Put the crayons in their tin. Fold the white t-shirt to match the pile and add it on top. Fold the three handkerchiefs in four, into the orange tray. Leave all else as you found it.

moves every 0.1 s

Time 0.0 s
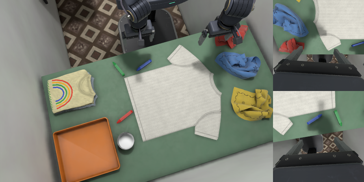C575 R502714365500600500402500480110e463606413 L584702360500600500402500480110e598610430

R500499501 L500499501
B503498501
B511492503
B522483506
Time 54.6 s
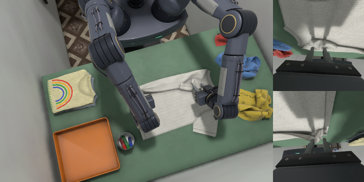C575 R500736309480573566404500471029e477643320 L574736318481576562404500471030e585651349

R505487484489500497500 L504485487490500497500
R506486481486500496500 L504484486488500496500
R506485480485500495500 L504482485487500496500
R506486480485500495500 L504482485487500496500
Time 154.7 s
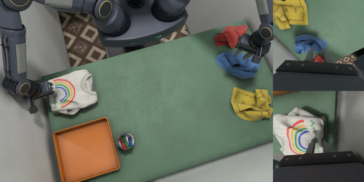C575 R401733305515599506406516471024e410621356 L616710345500600500408500539031e580605397

hold
hold
R497499501
R498495502
R499487502
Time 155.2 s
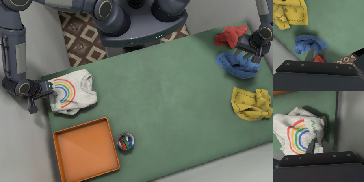C575 R401733306516599506406517471024e410621356 L616710345500600500408500539031e580605397

R499479501
R499475499
R503476499
R509477497500500500500
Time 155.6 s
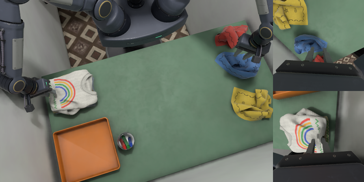C575 R403723306519598507406520471024e413617360 L615710345500600500408500539031e580605397

R514479495
R518481495500500501500
R517482496
R516483495499500501500
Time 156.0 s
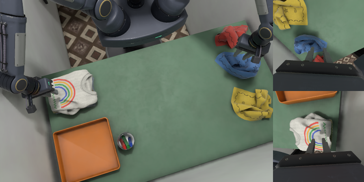C575 R410715303517598506406518471024e417613362 L615710345500600500408500539031e580605397

R514486496
R511490497
R506493498
R503496500
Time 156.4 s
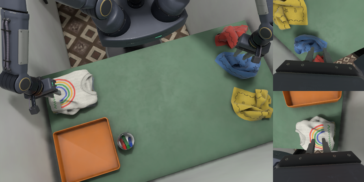C575 R414710302516598506406517471024e419612364 L615710345500600500408500539031e580605397

hold
hold
hold
R500500500500502501540
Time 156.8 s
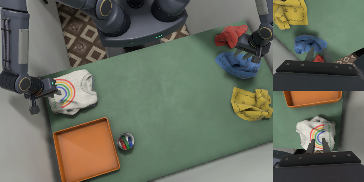C575 R415710302516598506406517471024e419612364 L615710345500600500408500539031e580605397

R501500500500505501540
R502501500500509501540
R502502499500513502540
R503502498500515503540
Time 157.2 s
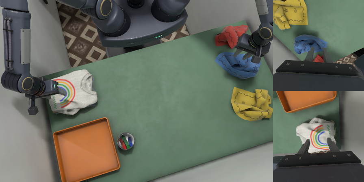C575 R415711301515599504402515487068e420611364 L615710345500600500408500539031e580605397

R503502498499517503537
R503502498499518503500
R503502498500518503500
R503503497500517503500
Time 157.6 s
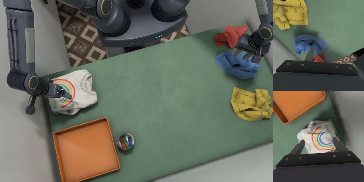C575 R417713299510599500401510513098e421610364 L615710345500600500408500539031e580605397

R503503498499517502500
R504502498499518502500
R503502498500517503500
R503503498500517503500
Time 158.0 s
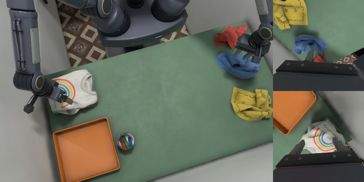C575 R418714298506600497407507536098e423610363 L615710345500600500408500539031e580605397

R503503498500517503500
R503502498499518503500
R504502498499518503500
R504502498500517503500
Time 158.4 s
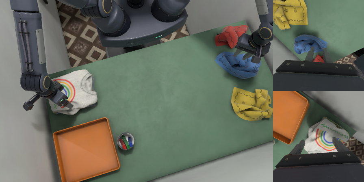C575 R420715297500600496422503562098e425609362 L615710345500600500408500539031e580605397

R503503498500517502500
R503503498499518502500
R503503498499518503500
R503503497500517503500
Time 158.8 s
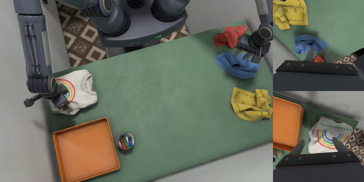C575 R421717296496600495439501579098e427610360 L615710345500600500408500539031e580605397

R503505497500517502500
R502510495500517502500
R502514494500516501500
R502517494500513500500
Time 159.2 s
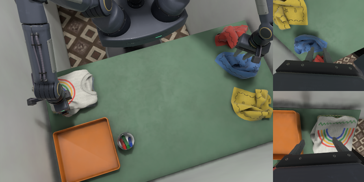C575 R422722293492600498463499593098e429612354 L615710345500600500408500539031e580605397

R501518494499510500500e498510484
R500517496499506500500
R500516499
R500515501
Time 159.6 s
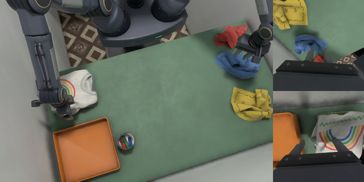C575 R422730291492600498470500596098e428615348 L615710345500600500408500539031e580605397

R500514501500500500500
R499513501
R499511501
R500508501
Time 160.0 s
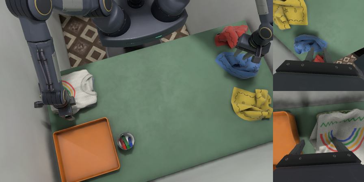C575 R422735291492600498471499596097e428618345 L615710345500600500408500539031e580605397

R500506501
hold
R500505501499500500500
hold
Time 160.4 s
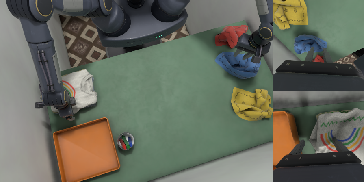C575 R422735291491600500471498596098e428619344 L616710345500600500408500539031e580605397

hold
R500505502498500500472
R499505503
R499504505
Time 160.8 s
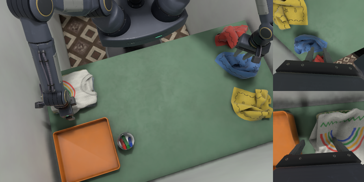C575 R422735291491600499471498596097e429618344 L616710345500600500408500539031e580605397

R498505507498500499500
R497505508
R497505509
R498505508
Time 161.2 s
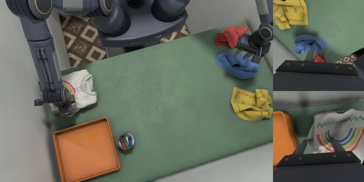C575 R421736294491600500471498596076e428618345 L616710345500600500408500539031e580605397

R499505504
hold
hold
hold
R501503499498500499529
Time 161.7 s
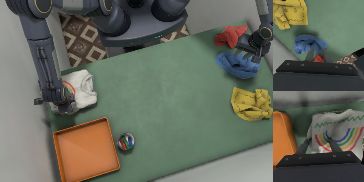C575 R421736295491600500471497596070e428617345 L616710345500600500408500539031e580605396

R501502499499500500500
R501500498
R501497498500500500500
R501494499502501500500
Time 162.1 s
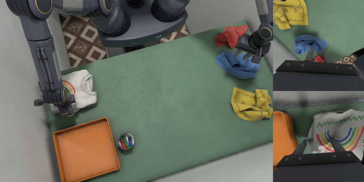C575 R421735294491600501471497595084e428618345 L615710345500600500408500539031e580605397

R501493499503501501500
R501492498503500501500
R501494498504500501500
R501497497505500502500
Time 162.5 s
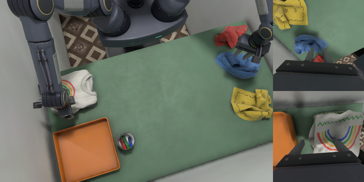C575 R422732293489599507471490595099e430618344 L615710345500600500408500539031e580605397

R501500497505501502500
R501502496505501501500
R501504497504500501500
R501506498503500501500
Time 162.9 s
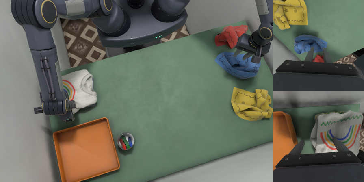C575 R422733291487598514472482595099e431621339 L615710345500600500408500539031e580605397

R501508499502500501500
R500509500
R500509501
R500507501
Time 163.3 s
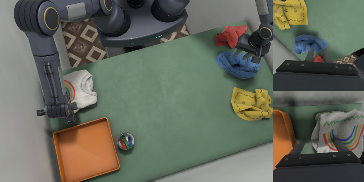C575 R422737291486598516473480594099e432624336 L615710345500600500408500539031e580605397

R500504501
hold
hold
R500502501499500500464
R499502503
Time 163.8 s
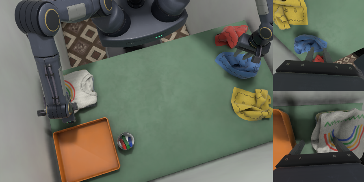C575 R422738291486597517473479594100e432624335 L615710345500600500408500539031e580605397

R498501506
R498501508
R497500509
R497500509
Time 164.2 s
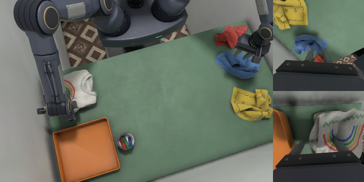C575 R421737293486598517473480594099e432623337 L615710345500600500408500539031e580605397

R498500508
R499500504
hold
hold
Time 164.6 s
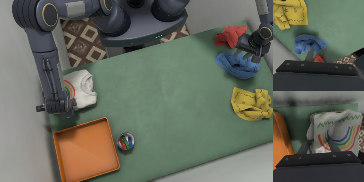C575 R421737295486597517473479594065e431622338 L615710345500600500408500539031e580605397

hold
hold
R500499500498500499520
R501495500496500499500
R501489500493500498500
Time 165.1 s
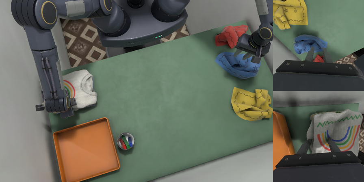C575 R421736295487598514472483595064e431621339 L615710345500600500408500539031e580605397

R500483499492499497500
R499480500491499498500
R497479501491499498500
R493482504493499499500
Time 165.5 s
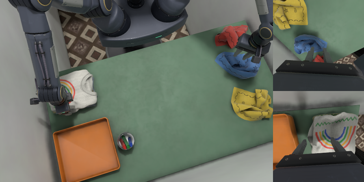C575 R420727295490599501471496595085e429614349 L615710345500600500408500539031e580605397

R488486507495500500500
R484490509497500501500
R481493511498500502500
R479495512499500503500
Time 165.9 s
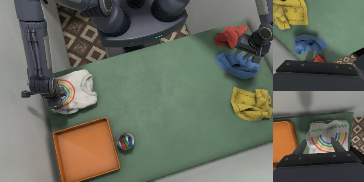C575 R412723299488599497471500596085e428611356 L615710345500600500408500539031e580605397

R479495512499500503500
R481495511499500503500
R484496510
R488497507500500502500
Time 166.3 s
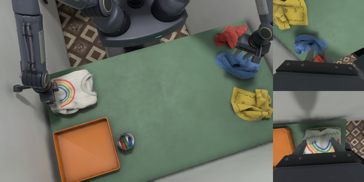C575 R405722303485599496470500596085e427609360 L615710345500600500408500539031e580605397

R493498505
R497499503
hold
hold
R500501500
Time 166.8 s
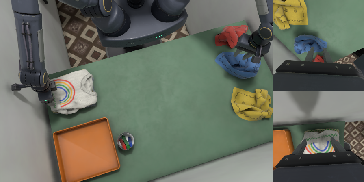C575 R403722303483599496470499596085e426609361 L615710345500600500408500539031e580605397

R499503500
R499507501
R499510501
R499512500499500500500
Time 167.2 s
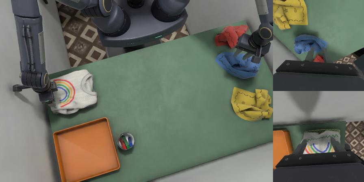C575 R403724303484599496470499596085e426610359 L615710345500600500408500539031e580605397

R498514500
R498515501e495508490
R498515500e495508491
R499513500e497507491
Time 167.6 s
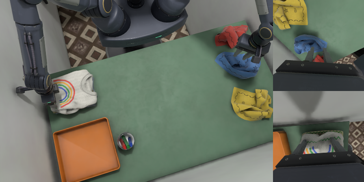C575 R402732303484599495470500596085e424613354 L615710345500600500408500539031e580605397

R499510501
R499508501
R499505501
R499503501
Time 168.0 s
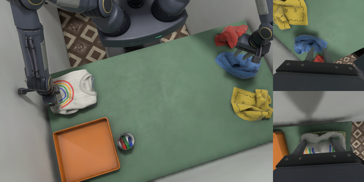C575 R402735303484599495470500596085e424615352 L615710345500600500408500539031e580605397

hold
hold
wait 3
R500498501
R501493501
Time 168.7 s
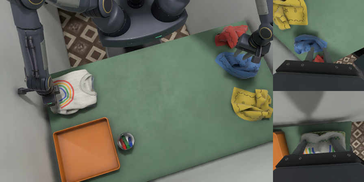C575 R402734303484599495470500596085e424615353 L615710345500600500408500539031e580605397

R502485502
R504479502
R509481502500500498500
R514488501501500495500
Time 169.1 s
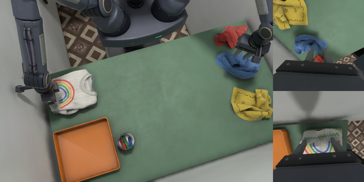C575 R404727303485599495471500596085e425611358 L615710345500600500408500539031e580605397

R519494501502500492500
R522498501503500491500
R521502501503500492500
R518506502502500494500
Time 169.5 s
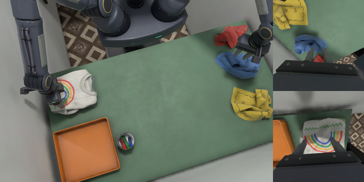C575 R414727303498600500471500596085e425611358 L615710345500600500408500539031e580605397

R512511502501500496500
R506515502
R502516502
R500513501
